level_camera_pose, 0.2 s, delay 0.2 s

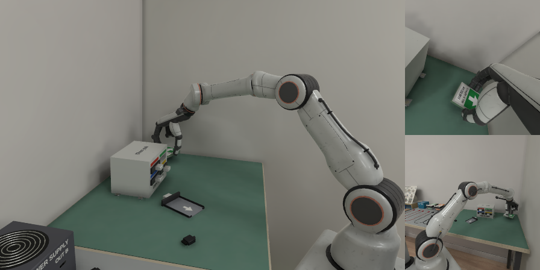R -131 399 1182, -1 100 3, -86 -3 52, 65, tips 21 23 177, 33 109 178, 9 109 178, -14 57 85, -30 57 77. Base. Camera 1251, 2 27 96, 100 -6 0
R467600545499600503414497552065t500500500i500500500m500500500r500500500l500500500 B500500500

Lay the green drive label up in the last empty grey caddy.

R479592530500600504430497571050t500513498i499493499m500494499r499501495l500502496
